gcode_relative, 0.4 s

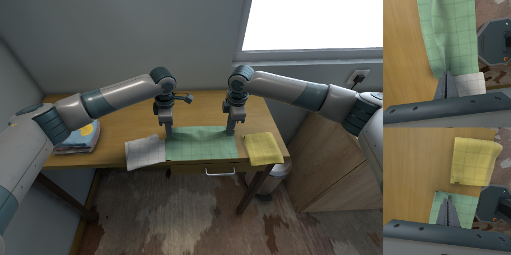R 637 -190 879, 1 0 -100, -100 1 -1, 2. L 637 63 880, 1 0 -100, -100 0 -1, 2. Base. Head -3 49. Camera 135 -5 1487, 65 -3 -75, -5 -100 0

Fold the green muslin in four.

T1 G91 G1 X3.0 Y-1.3 Z7.4 A0.0 B0.0 C0.0 S0.0
T2 G91 G1 X2.2 Y0.5 Z7.0 A0.0 B0.0 C0.0 S5.5
